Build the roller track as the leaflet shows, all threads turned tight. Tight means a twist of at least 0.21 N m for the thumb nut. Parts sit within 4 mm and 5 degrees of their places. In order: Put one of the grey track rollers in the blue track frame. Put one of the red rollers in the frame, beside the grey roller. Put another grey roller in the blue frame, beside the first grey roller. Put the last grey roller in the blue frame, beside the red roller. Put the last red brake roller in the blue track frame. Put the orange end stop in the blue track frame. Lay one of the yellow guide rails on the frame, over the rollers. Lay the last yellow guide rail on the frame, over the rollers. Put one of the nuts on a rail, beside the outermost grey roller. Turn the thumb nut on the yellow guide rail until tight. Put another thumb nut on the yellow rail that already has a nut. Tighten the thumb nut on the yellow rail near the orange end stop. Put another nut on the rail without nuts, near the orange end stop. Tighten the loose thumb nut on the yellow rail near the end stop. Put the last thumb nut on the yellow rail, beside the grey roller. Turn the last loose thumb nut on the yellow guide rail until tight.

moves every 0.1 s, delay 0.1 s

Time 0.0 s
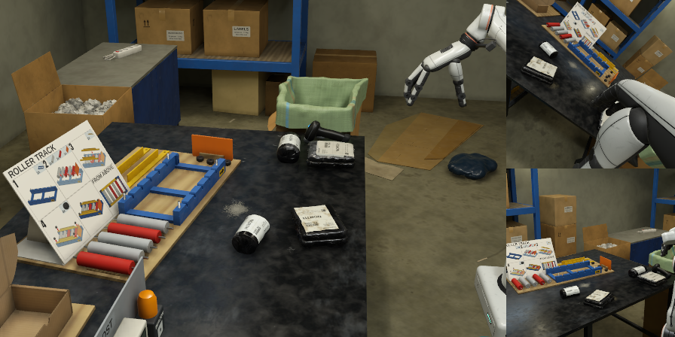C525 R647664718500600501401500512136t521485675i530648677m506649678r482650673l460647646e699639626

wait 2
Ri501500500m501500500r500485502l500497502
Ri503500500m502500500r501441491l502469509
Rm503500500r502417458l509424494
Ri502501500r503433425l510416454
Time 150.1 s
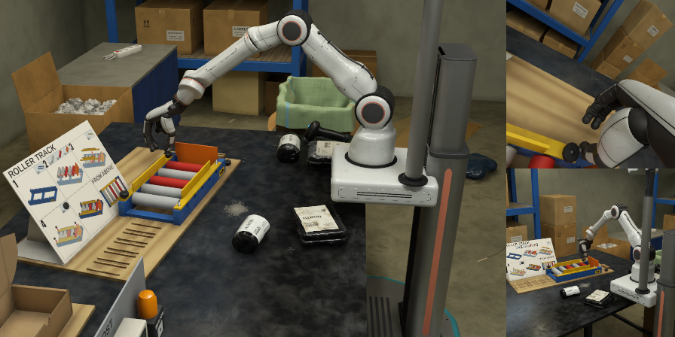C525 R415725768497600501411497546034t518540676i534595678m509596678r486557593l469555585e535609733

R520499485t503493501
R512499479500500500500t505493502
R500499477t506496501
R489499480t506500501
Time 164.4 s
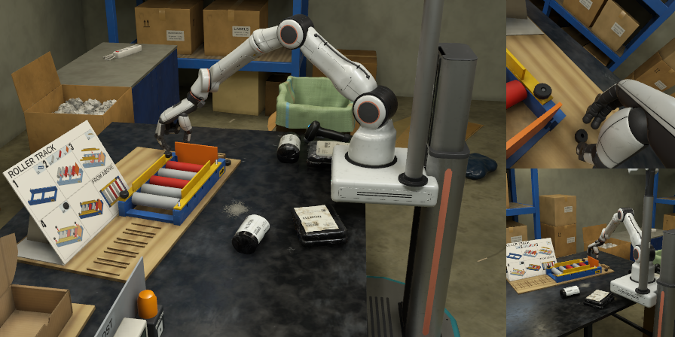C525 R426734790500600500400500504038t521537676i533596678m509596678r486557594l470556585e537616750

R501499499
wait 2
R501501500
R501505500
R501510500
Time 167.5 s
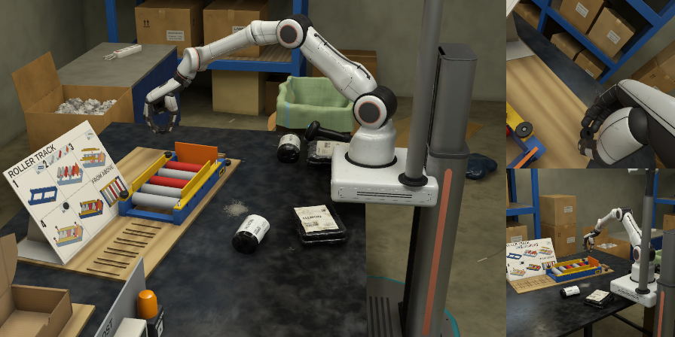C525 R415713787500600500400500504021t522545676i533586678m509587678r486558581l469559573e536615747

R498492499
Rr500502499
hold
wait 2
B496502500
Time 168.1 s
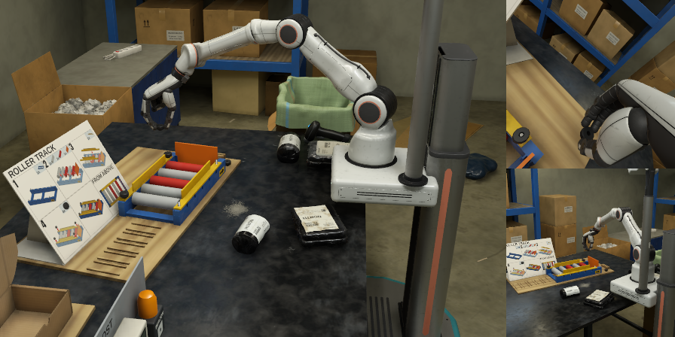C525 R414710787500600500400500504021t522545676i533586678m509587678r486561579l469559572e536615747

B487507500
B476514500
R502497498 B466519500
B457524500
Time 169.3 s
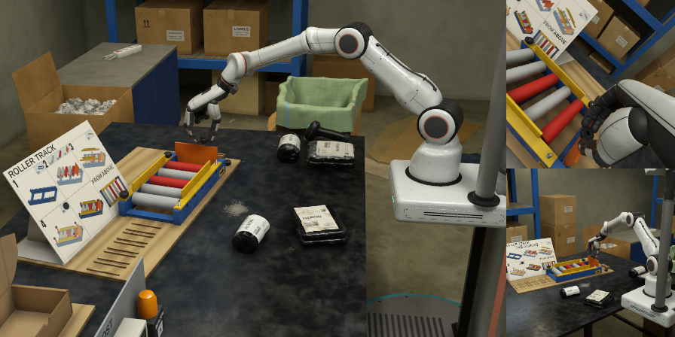C525 R459710753500600500400500504021t522545676i533586678m509587678r486561579l469559572e581615713

B476513500
B487508500
hold
hold
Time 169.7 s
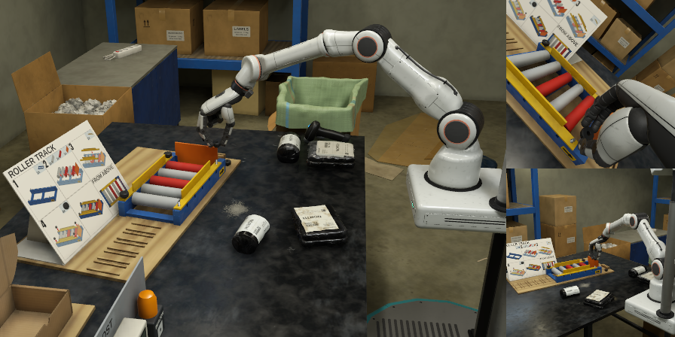C525 R469710746500600500400500504021t522545676i533586678m509587678r486561579l469559572e591615706

hold
hold
hold
R501504499
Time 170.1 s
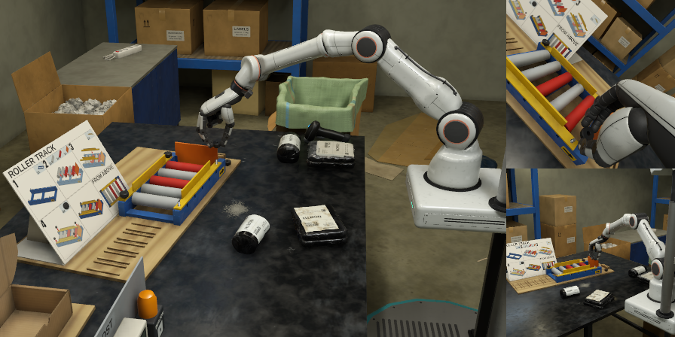C525 R469710746500600500400500504021t522545676i533586678m509587678r486561579l469559572e591615706

R501510499
R501517499
R500519499500499500500
R501517498
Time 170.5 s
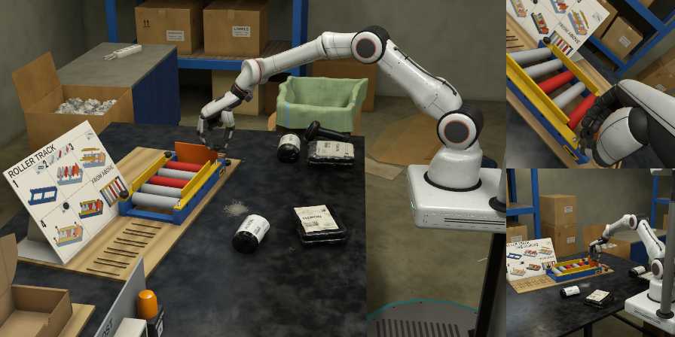C525 R469714746500600500400500504021t522545676i533586678m509587678r486561579l469559572e590616706

R501510499
R501504499
hold
hold
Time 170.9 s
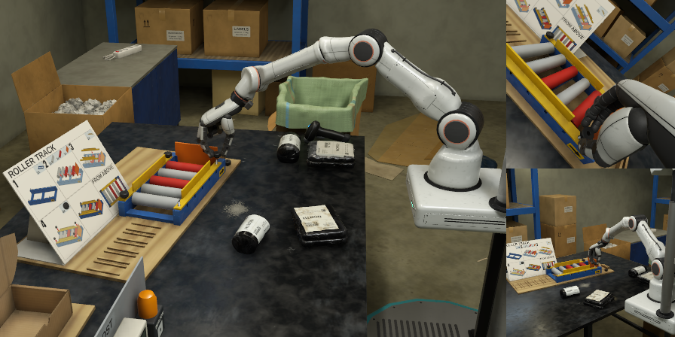C525 R469720745500600500400500503021t522545676i533586678m509587678r486561579l469559572e589618707

hold
R501499500
R500502500t500514496i499493498
R500504500
R500505500
R500504500
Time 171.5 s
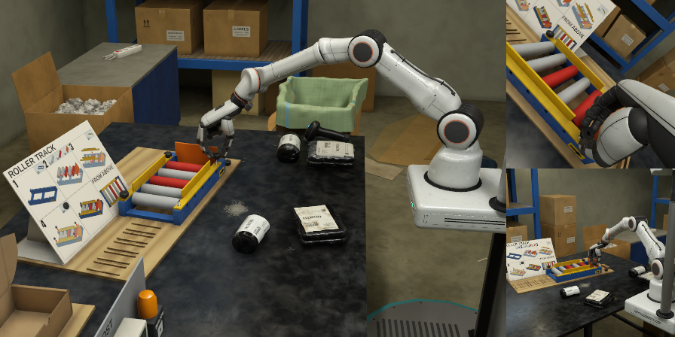C525 R468721745500600500400500503021t521545676i534586678m509587678r486561579l469559572e588619707

R500504500
R501505499500500501500
R501505500
R501503500
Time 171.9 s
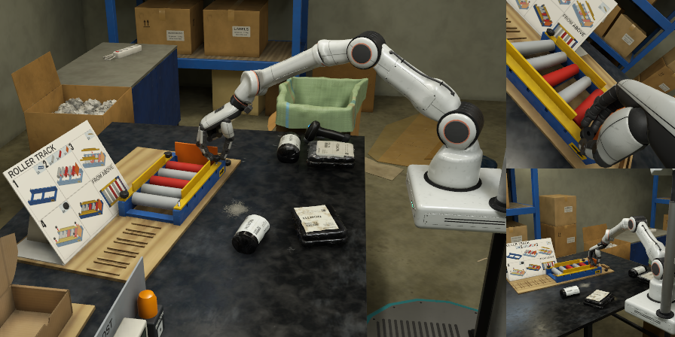C525 R468724745500600500400500503021t521545676i534586678m509587678r486561579l469559572e588620707

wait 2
Rt501513497i499495499m500494498
Rt500505499i500498499m500497499
Rt500499500i500501500m500501500
Rt500499500m500501500
Rt500499500i500502500m500502500
Rt500498500i500502500m500502500
Rt500496500i500505500m500505500r500500501l500500501
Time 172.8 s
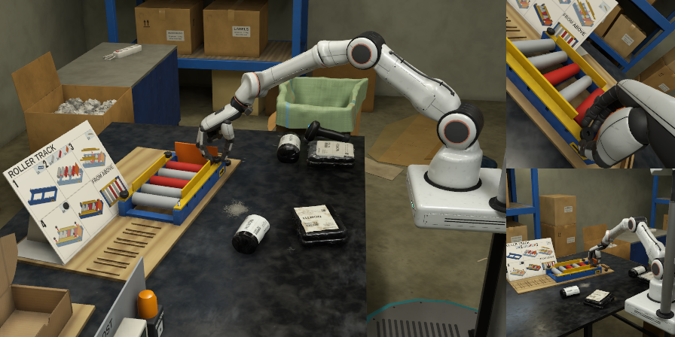C525 R468725745500600500400500503025t521542677i534588678m509589678r486561579l469559572e587620707

Rt500495500i500506500m500506500r500499502l500499502
Rt500497500r500497509l501497507
Rr500498506l502496507
Rr500496506l501498507
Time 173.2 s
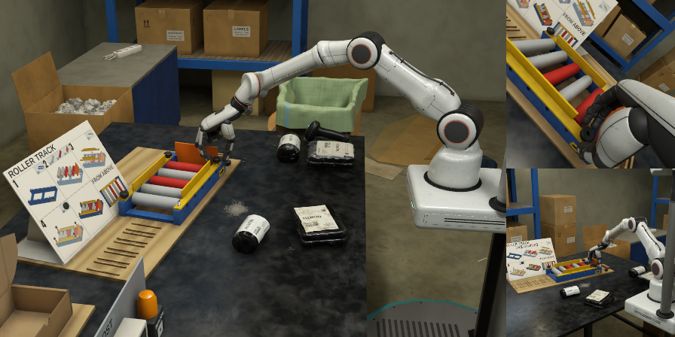C525 R468725746500600500400500503035t521538677i534594678m509595678r486559583l469558575e587620707

R498498499500500504500r500498505l501499505
R495497499500500508500r500498504l500501504
R492498494501501507500r500500503l500500503
R489499486r500501502
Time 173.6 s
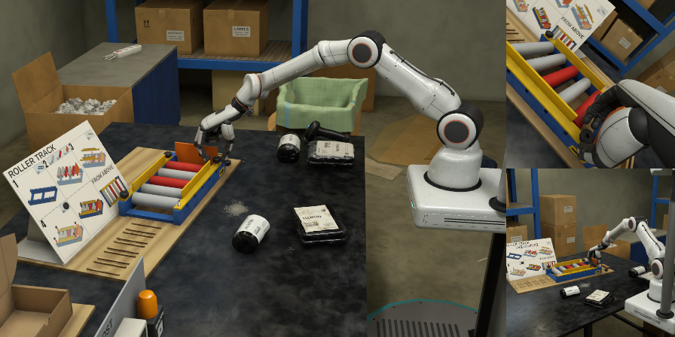C525 R467724745494600500400494503037t521536677i534594678m509596678r486556591l470555583e588619707

R482499486500500501500t501505499i500501500r500501502
R476500495t502508499
R478499508t500510498
R484498518t497511498
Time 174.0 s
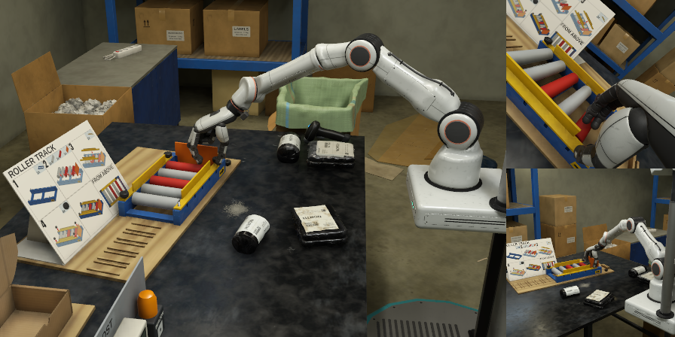C525 R460725741492600500400492504042t524532678i534595678m509596678r486557593l469555585e585623706

R496498523
R508498522t494502500
R519499514t496498500
R525499504t497495501
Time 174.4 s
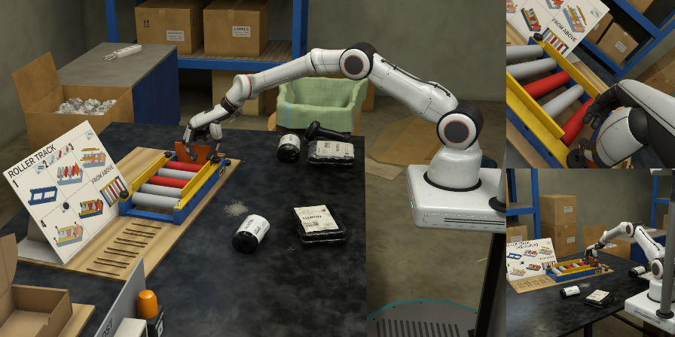C525 R457724749492600500400492504028t522546675i534595678m509596678r486557593l469555585e583629709

R523500492t500492502
R517501483t502489503
R506502476t506489503
R494502475t510493502
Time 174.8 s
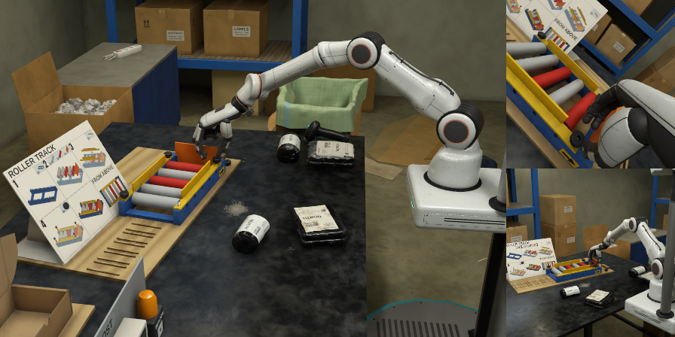C525 R465724748490600501401490503033t513541676i534595678m509596678r486557593l469555585e588620708

R483502482t511500500
R476500493t509506499
R478499507t504509499
R484498516t500510499
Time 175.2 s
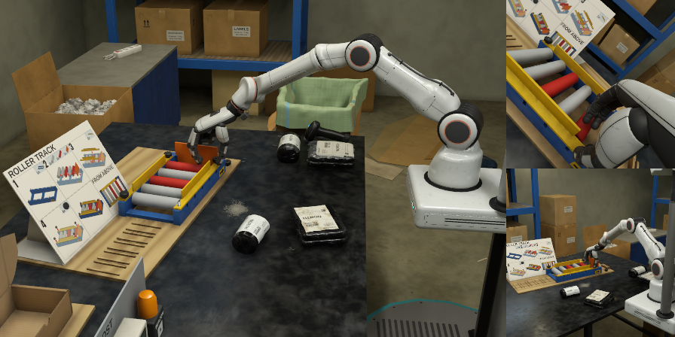C525 R460725741492600500400492503045t526529678i534595678m509596678r486557593l469555585e585623706

R496498522t496508499
R508499522t493504499
R519499516t492499500
R526500506t492494501
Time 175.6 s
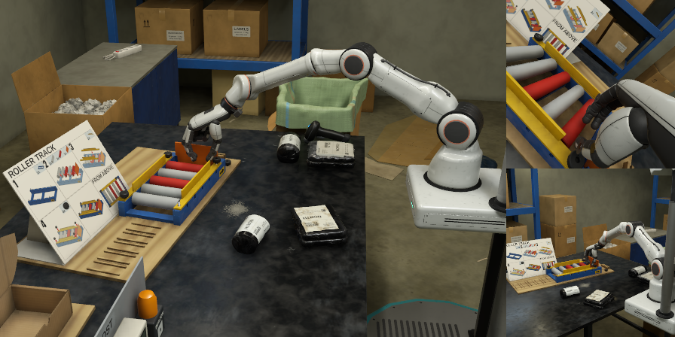C525 R456724748492600500400492504029t527546675i534595678m509596678r486557593l469555585e583629709

R524501493t495488502
R518501482t500485503
R506502476t504486503
R494503475t508490503
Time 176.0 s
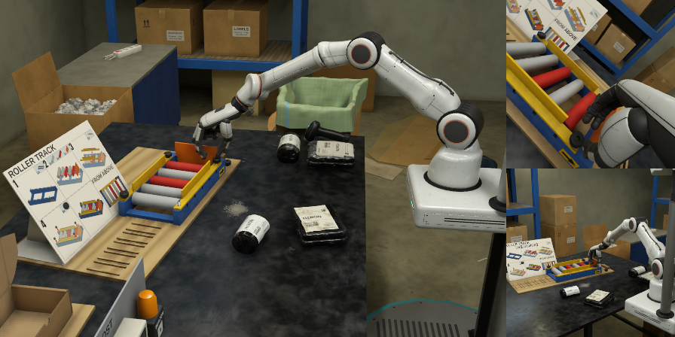C525 R465724748490600501401490503033t513542675i534595678m509596678r486557593l469555585e588620708

R483504482t510497501
R477502493t509505500
R479499507t505510499
R484498517t500512499
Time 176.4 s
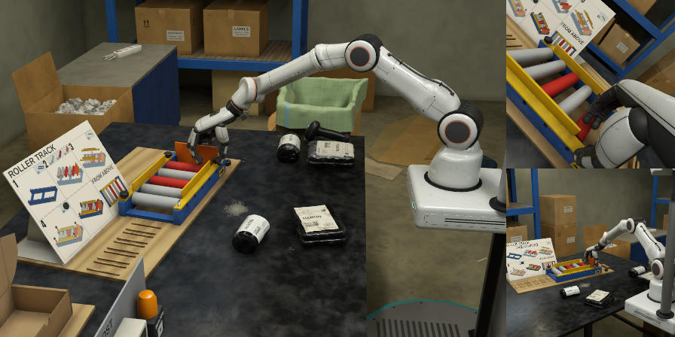C525 R460725741492600500400492503048t524526678i534595678m509596678r486557593l469555585e585623706

R496498522t496510499
R508498523t493506499
R519499516t491500500
R525500506t492495501
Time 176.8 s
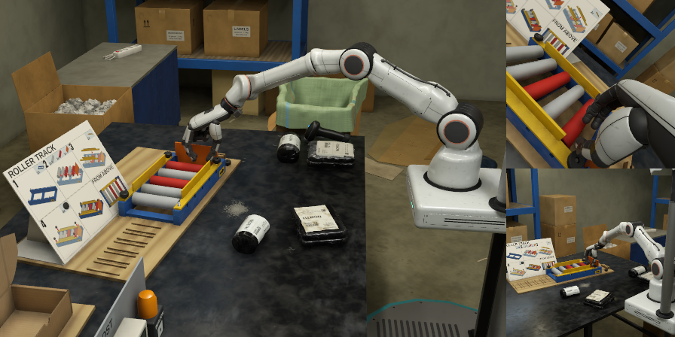C525 R456724748492600500400492504029t527545676i534595678m509596678r486557593l469555585e583629709

R524500493t494488502
R519501482t499486502
R507502476t503486502
R494503475t508490502
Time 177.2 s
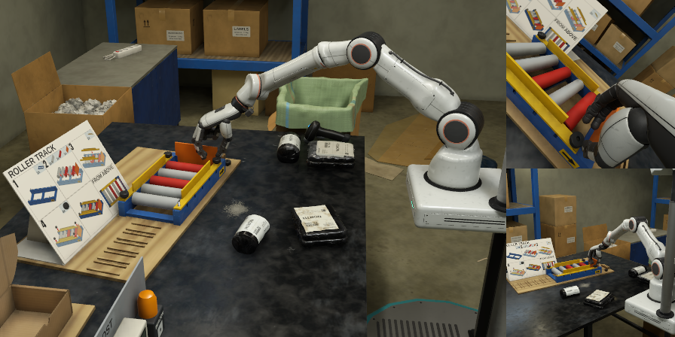C525 R465724748490600501401490503032t513542675i534595678m509596678r486557593l469555585e588620708

R483503483t511496502
R476502493t510504501
R478499507t505510500
R484498516t500513499
